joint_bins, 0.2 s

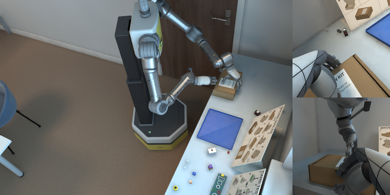R joints 1 33 -47 117 143 48 -73, 485 -78 847, 51 48 -71, 85 -37 36, 20, tips 16 32 134, 25 68 135, 7 69 135, -11 65 130. L joints 46 1 -58 70 29 -69 42, 609 -146 861, -26 1 -97, -86 46 24, 103, tips 9 7 133, 25 -112 134, 6 -112 135, -11 -110 131. Torso joints 862. Base. Camera 345 -1519 2587, -17 59 -79, 99 7 -15

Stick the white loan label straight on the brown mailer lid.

124 128 126 136 126 133 125 54 128 128 128 128 130 129 128 128 128 128 130 129 134 125 130 120 131 129 125 237 128 128 128 128 129 128 128 130 128 128 128 128 128 128 128 128
